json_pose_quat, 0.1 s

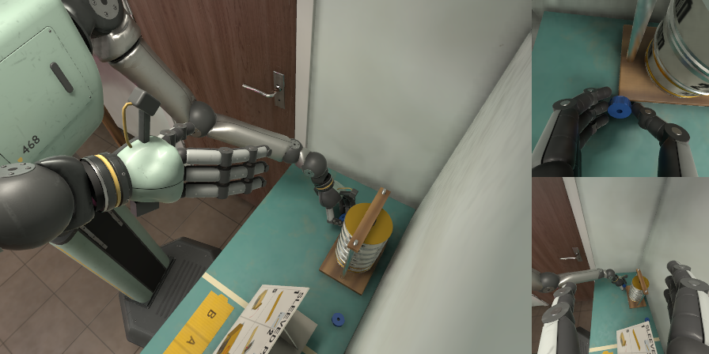R 471 0 647, 35 82 -45, 93 -33 12, 126, tips 0 -75 145, 23 74 147, 0 74 147, -23 74 147. L 664 300 29, 52 -12 -85, -24 -97 0, 32, tips 0 25 145, 23 -21 146, 0 -25 146, -23 -24 146. Base. Camera 657 -249 988, -25 53 -81, 94 35 -6
{"right": {"position": [0.471, 0.000, 0.647], "rotation": [0.258, -0.676, -0.517, -0.458], "gripper": 0.126, "thumb": [0.000, -0.075, 0.145], "index": [0.023, 0.074, 0.147], "middle": [0.000, 0.074, 0.147], "ring": [-0.023, 0.074, 0.147]}, "left": {"position": [0.664, 0.300, 0.029], "rotation": [0.031, 0.954, -0.116, 0.274], "gripper": 0.032, "thumb": [0.000, 0.025, 0.145], "index": [0.023, -0.021, 0.146], "middle": [0.000, -0.025, 0.146], "ring": [-0.023, -0.024, 0.146]}, "base": [0.000, 0.000, 0.000]}

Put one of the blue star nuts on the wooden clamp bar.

{"right": {"rotation": [0.257, -0.676, -0.517, -0.459]}, "left": {"position": [0.663, 0.300, 0.029], "rotation": [0.031, 0.954, -0.115, 0.273], "gripper": 0.014, "thumb": [0.000, 0.009, 0.140], "index": [0.023, -0.013, 0.144], "middle": [0.000, -0.015, 0.144], "ring": [-0.023, -0.016, 0.144]}}
